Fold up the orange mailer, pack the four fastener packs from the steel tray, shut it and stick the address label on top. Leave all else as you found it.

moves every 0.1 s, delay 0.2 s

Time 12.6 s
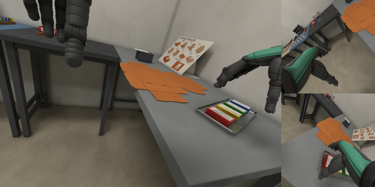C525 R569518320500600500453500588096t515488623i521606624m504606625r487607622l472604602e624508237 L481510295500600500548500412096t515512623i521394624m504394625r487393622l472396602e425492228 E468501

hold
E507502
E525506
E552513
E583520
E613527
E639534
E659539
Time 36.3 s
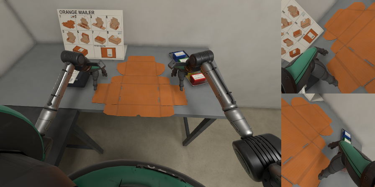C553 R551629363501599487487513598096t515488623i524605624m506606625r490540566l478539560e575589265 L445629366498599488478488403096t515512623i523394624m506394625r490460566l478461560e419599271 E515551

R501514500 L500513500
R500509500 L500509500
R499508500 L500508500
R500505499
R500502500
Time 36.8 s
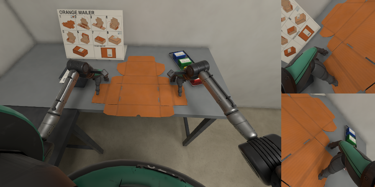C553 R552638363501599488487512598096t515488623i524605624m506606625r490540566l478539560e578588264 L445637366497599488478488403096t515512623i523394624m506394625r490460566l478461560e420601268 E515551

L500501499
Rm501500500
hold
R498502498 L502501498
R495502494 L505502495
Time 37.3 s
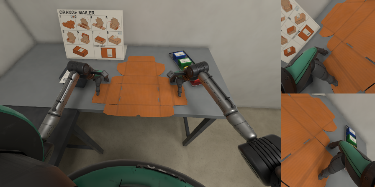C553 R552639363501599488487512599096t515488623i524605624m506606625r490540566l478539560e578588264 L445638366497599489478488403096t515512623i523394624m506393625r490460566l478461560e420601268 E515551

R492503491 L507503491
R491503490 L508503490m501501501
R497503486m501499501 L510504487m501502501
R506503480499500500500 L515504484
R515503475499501500500i501501500m500497502 L519503480498502500500i502500500m502504501
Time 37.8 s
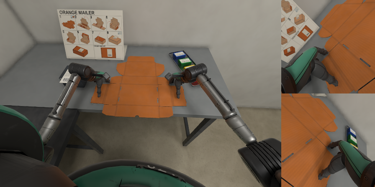C553 R549639360501599489488511599096t515488623i523605624m506608624r490540566l478539560e578590262 L447638363497599490479489403096t515512623i522395624m506391625r490460566l478461560e421602265 E515551

R520503473498502500500m499495502 L521503478m502505501
R518503475 L519503480498502500500
R514503480i500499500m499494501 L514503484498502500500m502505501
R508504486498501500500m499493501 L508503490
R504504493 L504503495m501504501
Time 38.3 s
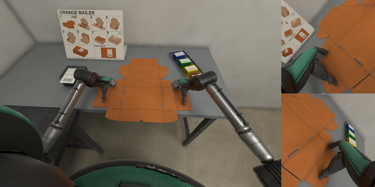C553 R556639349501599490489510599096t515488623i524606624m507609625r490540566l478539560e585593252 L456638355497599490477490403096t515512623i524394624m506393625r490460566l478461560e422603259 E515551

hold
Li500501500
Ri500503499
R501503498 L500502499
R500498501i500504499 L496497502i500502501
R497492503 L492490506i500502500
R489488503499500500500 L487483512499503500500i500503501
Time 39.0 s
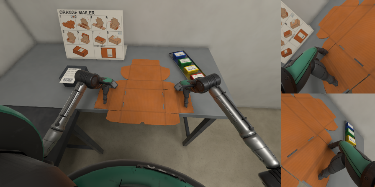C553 R557639347501600490490510599096t515488623i524604625m506606625r490540566l478539560e588594248 L457638353497599490476490403096t515512623i524394624m506393625r490460566l478461560e422604257 E515551

R480488498501501500500i500499500m500502499 L484480515500508499500i500499500m499498500
R470493491503501500500m500503499 L484484516501513498500
R464497486504502501500m500503499 L485487516502516498500m499497499
R461499484505502501500 L487490516503518497500
R461501483504502500500 L487490516503518497500
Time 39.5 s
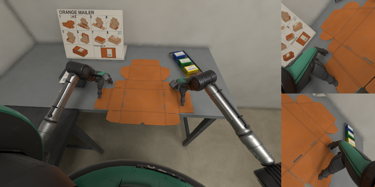C553 R550635346501600491491510599096t515488623i524606624m506605626r490540566l478539560e585595249 L451631358497599490467489406096t515512623i524395624m507395626r490460566l478461560e418601263 E515551

R461501483504502500500 L487491516503518497500
R461500484505502501500 L486491516503518498500
R461500483505502501500e486508493 L486491516503519498500
R462500483504502501500 L487490516503519497500
R462500484504502500500 L487491516503518497500
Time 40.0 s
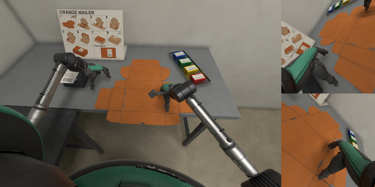C553 R530635338500600499494501600096t515488623i524606624m506606625r490540566l478539560e578600244 L445627366499600495439496421096t515512623i524395624m506393625r490460566l478461560e412595271 E515551

R462501484505502500500 L487491516503518498500
R465502486505501500500 L486491516502518498500
R469503488504501501500 L486491516502518498500
R472504491503500501500 L487491516503518497500
R476505492503500501500 L488491515503517498500
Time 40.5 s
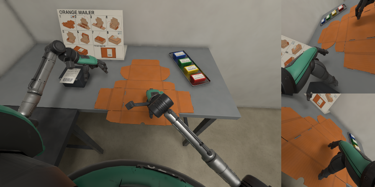C553 R512636331500600507498493600096t515488623i524606624m506606625r490540566l478539560e569604241 L438622374503600500417502445096t515512623i524395624m506393625r490460566l478461560e410589282 E515551

R485504496502500500500 L492494510502512499500
hold
hold
hold
hold
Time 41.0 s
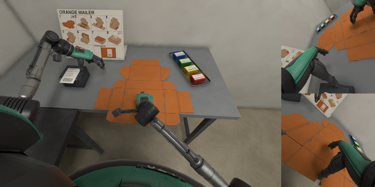C553 R502637328500599511498489599096t515488623i524606624m506606625r490540566l478539560e563605240 L434619380506600502406507466096t515512623i524395624m506393625r490460566l478461560e412582292 E515551

Lt500494501i498491496m498507500r500502493l501501495
Lt499482502i499491496m498519501
Lt499475502i500492496m498519501r500502494
Lt500475500i501492496m498513502
Li501492496m499519497
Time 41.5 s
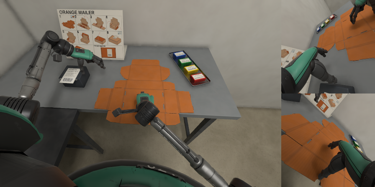C553 R502637328500599511498489599096t515488623i524606624m506606625r490540566l478539560e563605240 L434619380506600503406506466089t515501625i523389622m504406626r490462560l479462555e411582292 E515551

Li501492496m501518496
Li501493496m501518496
Li501493496m501517494
Li501493495m501516492
Li501493495m501516492
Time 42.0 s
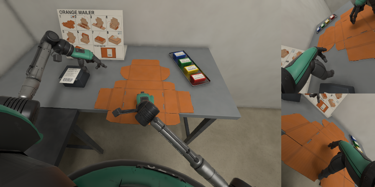C553 R502637328500599511498489599096t515488623i524606624m506606625r490540566l478539560e563605240 L434619380506600503406506466060t515480624i524380618m504432622r490462559l479462555e411582292 E515551

Li501493495m500514490
Li501493495m500513489
Li501493495m501512489
R500502499 L500501500500500499500i500493494m501511488
R501506498 L501505500500501498500i500494494m500510487
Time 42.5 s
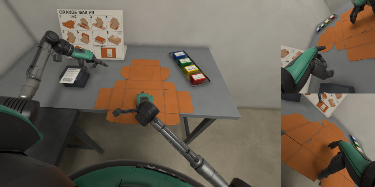C553 R502637328500599511498489599096t515488623i524606624m506606625r490540566l478539560e563605240 L434619380506600503406506466052t515480624i525371611m505456607r490462559l479462555e411582292 E515551

R501508497503500500500 L502508501501501497500i500494494m500509487
R501507497509500499500 L502509501501501497500i501494494m500507487
R500504496514500499500 L502509501501501497500i501494494m500504489
R500502495517500499500 L502509501501502497500i501494494m500501491
R500501495518500499500 L502509501501502497500i501494494m500499493
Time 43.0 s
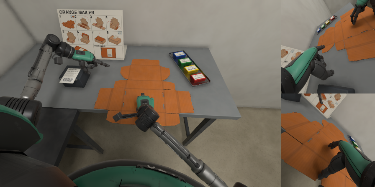C553 R502640328500599515498485599096t515487623i524606624m506606625r490540566l478539560e564606237 L435621381510599503406510467047t515480625i525366607m506470589r490462559l479462555e412582292 E515551

R500501495519500499500e510502484 L502508502501501497500i501494494m500498494
R500502496519499499500e508501485 L502509502501501497500i501494494m500498495
R500502496519499499500e506501486 L502509501501501497500i500496495m500498495
R499502496519500499500e503501487 L502509501501501497500m500497495
R499502496519500500500t499502500 L502509501501501497500i500500499m500497495
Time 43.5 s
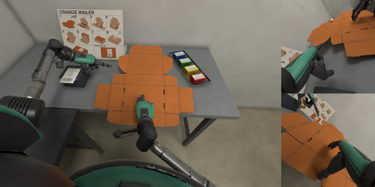C553 R502640327503588547497453588096t515487623i524606624m506606625r490540566l478539560e568607229 L436626382516599505406516470052t515480624i527357598m506469576r490462559l479462555e414583293 E515551

R499503497519500500500 L502509502501502497500m500497496
R500503497519500499500t500502501 L501509502501502497500m500497496
R500502498516500499500 L501507501501501497500m500497496
R500501499t501503501 Lm500496496
Lm500496496
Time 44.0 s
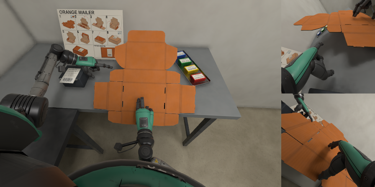C553 R502640326504569572496428570096t515487622i524606624m506606625r490540566l478539560e569607225 L437631382521598506406522473055t515480624i527357597m506464568r490462559l479462555e416582295 E515551

Rt501503501
hold
Rt501503501
hold
hold
hold
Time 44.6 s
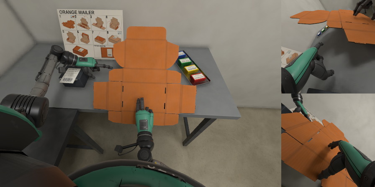C553 R502640326504566575496425566096t515487623i524606624m506606625r490540566l478539560e569607225 L437631382522597506407523472057t515480624i527357596m506460564r490462559l479462555e417583295 E515551

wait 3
Rt501503500
hold
hold
Rt501504500
hold
Rt500503501
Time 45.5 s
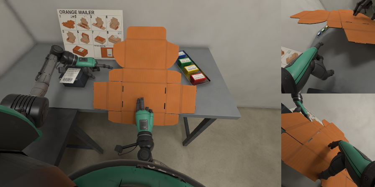C553 R502640326504566575496425566096t516489623i524606624m506606625r490540566l478539560e569607225 L437631382522597506407523472057t515480624i527357596m506460564r490462559l479462555e417583295 E515551

Rt500501500
hold
Rt500501500
hold
hold
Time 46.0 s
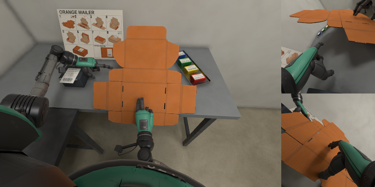C553 R502640326504566575496425566096t516491622i524606624m506606625r490540566l478539560e569607225 L437631382522597506407523472057t515480624i527357596m506460564r490462559l479462555e417583295 E515551

hold
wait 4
L514500500
L528500500500501499500
L536500499500502499500
L534498499501502498500
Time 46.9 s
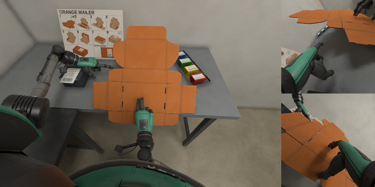C553 R502640326504566575496425566096t516491622i524606624m506606625r490540566l478539560e569607225 L441631382522597506407523473057t515480624i527357596m506460564r490462559l479462555e417583295 E515551

L531496498501503498500
L527494498501505497500
Rt499501500 L524493498501506496500
R500500501499500500500 L521492498501506496500
R500499502493500500500 L514495498500505498500
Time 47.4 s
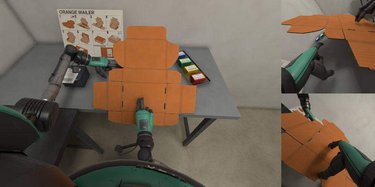C553 R502640326504566575496425566096t516491622i524606624m506606625r490540566l478539560e569607225 L456629381526596506406527479057t515480624i527357596m506460564r490462559l479462555e422587294 E515551

R501498504487500501500 L506499499500503499500
R501497504483500501500 L501502499500502499500
R501498505482500501500 L500502499500502500500
R500498504481500501500 L501501499500502500500
R500498504481500501500t499498501 L501501499500502500500
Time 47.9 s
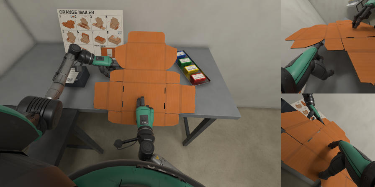C553 R502640326504579561497439579096t516491622i524606624m506606625r490540566l478539560e568607224 L461628380530595505406530485057t515480624i527357596m506460564r490462559l479462555e425587295 E515551

R501499504481500501500t500497501e497498516 L501501499500502500500i500501502
R501501505481500501500 L501501499500503500500i501502503
R501503505480500500500t500499500 L502502499i502502503
R501505505479500500500m501501501 L502502499500502500500i504499499
R502507504478500500500t500499500m502501502 L502501499500503500500i505495495
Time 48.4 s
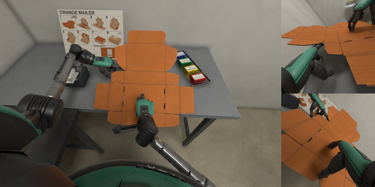C553 R502639327502593537498463593096t515489623i524606624m506606624r490540566l478539560e566607230 L461629380529596503405529488056t515480624i525358599m506460564r490462559l479462555e425586297 E515551

R502509503478500500500 L501500499i506492490
R501509503478500500500 L502501499501503500500i504495493
R501508502479500500500m502498502 L501501498501504500500i502495493
R501506501486500500500m501497501 L500498493500509502500i499495493
L498496487500514504500i497496494
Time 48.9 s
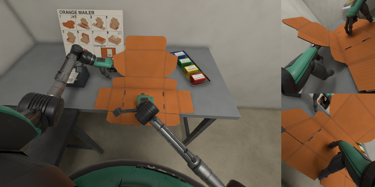C553 R502640327501600506498494600096t515488623i524606624m506609625r490540566l478539560e561606239 L462630379529596502405529491058t515480624i529355595m506460564r490462559l479462555e426585297 E515551

L498496480498514508500i496498496
Rm501497501 L498498475496512511500i497500499
L497502474494509513500i500506507
Rm500496502 L497507477492508513500i505512514
L498510482492508511500i510511513
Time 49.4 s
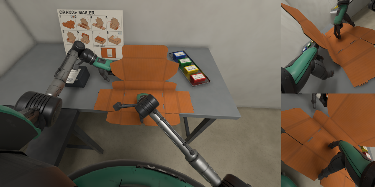C553 R502640328500600496498504600096t515487623i524606624m507608625r490540566l478539560e558605242 L461629370517598494402518510060t515480624i522351588m506460564r490462559l479462555e424584298 E515551

Rm500495502 L499512485492508508500i513508509
L500512489494508506500i513507507
L500511492495507504500i509507507
Rm500494502 L500507496i501504504
Li493499500
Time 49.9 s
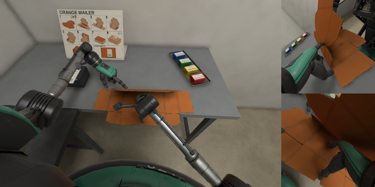C553 R502640328500600496498504600096t515487623i524606624m507608625r490540566l478539560e558605242 L459634362501598481402505521055t515480624i534360600m506460564r490462559l479462555e425584298 E515551

Li487496496
Li487494493
Rm500493501 Li487495491
Li495496492
L500499502501499500500i505497495
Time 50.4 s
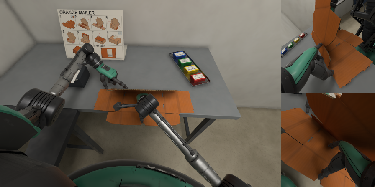C553 R502640328500600496498504600096t515487623i524606624m506608625r490540566l478539560e559605242 L459635361500598479403505523058t515480624i520355595m506460564r490462559l479462555e426584299 E515551

R501507498m500493502 L500494506503495498500i514502503
L500489512505490496500i513507510
Rm500493502 L499488516506488495500i513506509
Rm500492502 L499491518506488496500i513506507
L500494520506489497500i510507507
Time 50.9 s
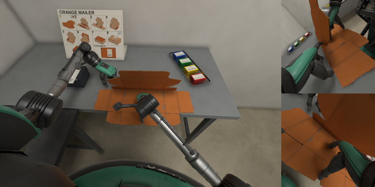C553 R502640328500600496498504600096t515487623i524606624m506608625r490540566l478539560e558605242 L460632364505599484401507514058t515480624i527356595m506460564r490462559l479462555e425584298 E515551

L501497521506490497500i502505506
L501502521506490497500i491501502
R502504498m500491503 L497503520506491497500i487496496
R502496498 L483499516505493499500i487494493
R507487498 L468492512503494502500i495495494
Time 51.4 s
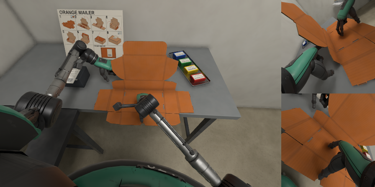C553 R502640328500600496498504600096t515487623i524606624m506608625r490540566l478539560e558605242 L460631374513599495401513496055t515480624i531361602m506460564r490462559l479462555e424585297 E515551

R521483500497500500500m500494501e518496506 L459487508502493504500i501498498
R538484502498498500500m500504498e537492507 L460484504501491505500i504500500
R552489503m500507498e542493499 L465483498500487507500
R558492503499498500500e537495490 L472483494499484508500
R559494502499497500500e533495486 L478485492498482508500
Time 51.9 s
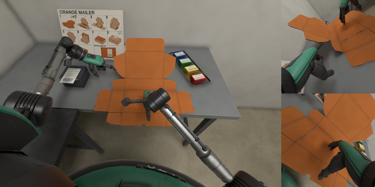C553 R512633327500600493496507600096t515488623i524606624m506601627r490540566l478539560e566604244 L444626379509600500402509483057t515480624i526356597m506460564r490462559l479462555e419582296 E515551

R558493503499497499500 L483487492497482507500
R558493504499497499500 L490492494497482506500
R558494507499498500500 L496496497497481505500
R556495513499498500500 L503499498496481505500
R553495522 L507500499496481505500
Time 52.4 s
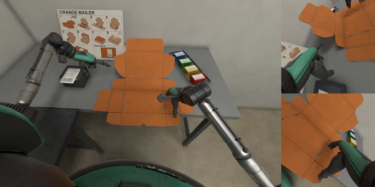C553 R539630329501600492492508599096t515488623i524606624m506606626r490540566l478539560e583600238 L434620376497600498410496457057t515480624i526357597m506460564r490462559l479462555e410584288 E515551

R548495532499499499500 L509501500496482505500
R543497540498499499500 L508501500496482504500
R538497545 L508502500495481504500
R536498546499500500500 L509502500495481504500
R536497546499501499500 L509502500496481505500
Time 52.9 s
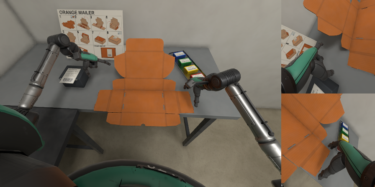C553 R566628343501599489489511599096t515488623i524606624m506606626r490540566l478539560e592593243 L437620375491599488432485428057t515480624i526357597m506460564r490462559l479462555e410586285 E515551

R533497541499501499500 L508501500497484504500
R519498525 L505500500498490503500
hold
hold
hold
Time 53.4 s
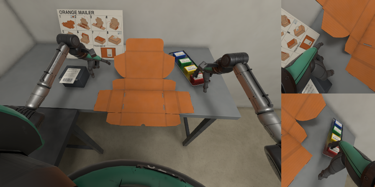C553 R580626360501599487489513599096t515488623i524606624m506606626r490540566l478539560e590585260 L440621375489597479454476415057t515480624i526357597m506460564r490462559l479462555e413587286 E515551

hold
hold
hold
B495500504
B483499515
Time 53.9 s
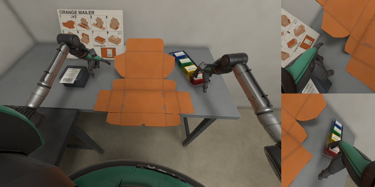C553 R580627360501599488490512599096t515488623i524606624m506606626r490540566l478539560e590585260 L440621375489597479453476415057t515480624i526357597m506460564r490462559l479462555e413587286 E515551

B466497529
B451495541
B444494548
B444494548
B452495541
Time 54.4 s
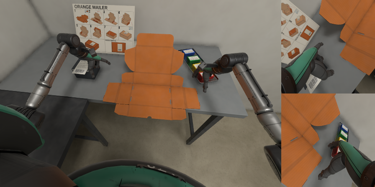C553 R580627360501599487490513599096t515488623i524606624m506606626r490540566l478539560e591585260 L440621374488597478453475415057t515480624i526357597m506460564r490462559l479462555e415587290 E515551

B466497529
L503503505 B485499514
hold
hold
hold
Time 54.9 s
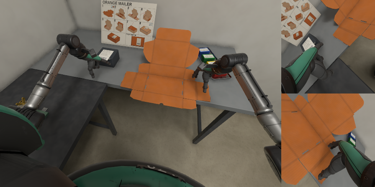C552 R580626361502599488490512599096t515488623i524606624m506606626r490540566l478539560e590585262 L440620376489597480453477415057t515480624i526357597m506460564r490462559l479462555e413588288 E515551

hold
hold
hold
hold
hold
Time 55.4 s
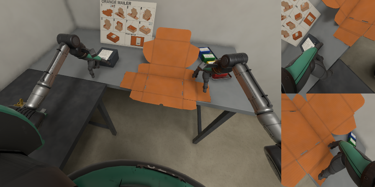C553 R580626361501599488490512599096t515488623i524606624m506606626r490540566l478539560e590585260 L440621375489597479453476415057t515480624i526357597m506460564r490462559l479462555e413588287 E515551

hold
hold
E498500
E485494
E464485
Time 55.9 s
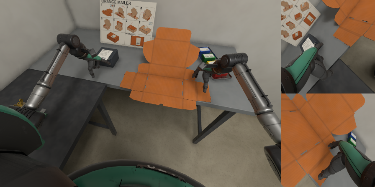C553 R580627360501599488490512599096t515488623i524606624m506606626r490540566l478539560e590585259 L440621375489597479453476415057t515480624i526357597m506460564r490462559l479462555e413588286 E515551

E446478
E446478
hold
hold
hold
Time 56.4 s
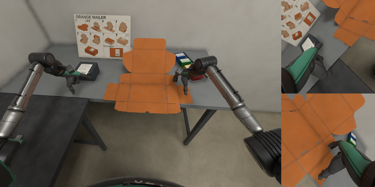C548 R554628372504599488471512595096t515488623i524606624m506606626r490540566l478539560e583586275 L414622360493597477471476408057t515480624i526357597m506460564r490462559l479462555e404589268 E504547

hold
hold
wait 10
Re504497501
Re510492502
Re515487504
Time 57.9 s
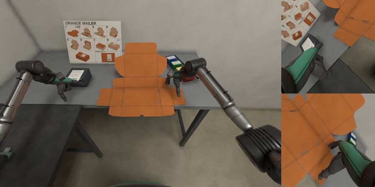C547 R548628374504599488467512594096t515488623i524606624m506606626r490540566l478539560e581587279 L409623356494597477474476406057t515480624i526357597m506460564r490462559l479462555e403589264 E502546

Re516485504
R502501500e515486504 L503501501t500503500i500517516m499502517r500499505l500499504
R507504504500503500500e508490504 L514504510501499500500t500509500i498556529m500478553
R514508509500506500500 L527508519503498499500t500514500i497552525m501452558l500499504
R517510513500507501500 L536510525504497499500t500517500i498530511m501447540
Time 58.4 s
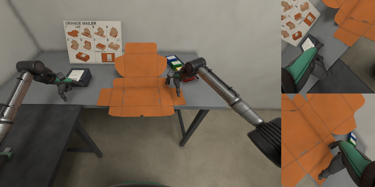C547 R548628375504599489467512594096t515488623i524606624m506606626r490540566l478539560e587581280 L409623357494597477475476406053t515481624i526365606m505463574r490462562l479462557e403589264 E502546

R518510513500507501500 L537511526504497499500t500518500i499499502m501464512r500499501
R517509512500507500500 L537511526504498500500t500518499i500491501m500474501
R516509511501507499500 L536511526504498500500t500513498i499492500m500482500r500499501
R511510508501505500500 L536511525504497499500i500494498
R506510504 L536510525504497499500r500499501
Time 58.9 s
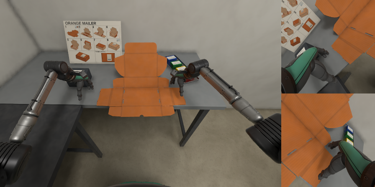C547 R557633380502599488479513597096t515488623i524606624m506606626r490540566l478539560e586579282 L427628369496598482478481404093t515508624i524399626m506402626r490461565l479461559e412591272 E502546

R502509501500501500500 L536511525504497499500
R501508500 L533512523
R500507500 L522514515502498500500
R500507500 L510514507502499500500
R499506499 L502515501
